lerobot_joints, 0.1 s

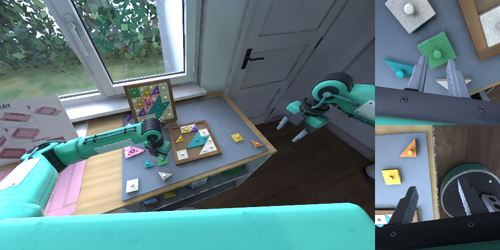R joints 97 84 -93 123 -87 94 105, 432 -430 993, -1 0 -100, -92 -40 1, 60. L joints 56 37 -75 122 64 -98 55, 435 117 828, 0 -1 -100, -40 -92 1, 28. Torso joints 614. Base. Head -2 49. Camera 133 -4 1402, 66 -2 -75, -4 -100 0
{"right_j1.pos": 97.0, "right_j2.pos": 84.2, "right_j3.pos": -92.5, "right_j4.pos": 123.1, "right_j5.pos": -87.0, "right_j6.pos": 93.5, "right_j7.pos": 105.5, "right_grip.pos": 55, "left_j1.pos": 55.6, "left_j2.pos": 37.3, "left_j3.pos": -74.6, "left_j4.pos": 122.2, "left_j5.pos": 63.5, "left_j6.pos": -97.8, "left_j7.pos": 55.5, "left_grip.pos": 26, "t1.pos": 614.1, "forward.pos": 0.0, "left.pos": 0.0, "turn_left.pos": 0.0, "pan.pos": -2.2, "tilt.pos": 48.6}

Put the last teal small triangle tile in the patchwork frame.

{"right_j1.pos": 97.0, "right_j2.pos": 84.2, "right_j3.pos": -92.6, "right_j4.pos": 123.0, "right_j5.pos": -87.1, "right_j6.pos": 93.5, "right_j7.pos": 105.4, "right_grip.pos": 55, "left_j1.pos": 53.9, "left_j2.pos": 45.7, "left_j3.pos": -74.3, "left_j4.pos": 125.7, "left_j5.pos": 63.6, "left_j6.pos": -94.6, "left_j7.pos": 49.6, "left_grip.pos": 26, "t1.pos": 614.6, "forward.pos": 0.0, "left.pos": 0.0, "turn_left.pos": 0.0, "pan.pos": -2.3, "tilt.pos": 48.6}
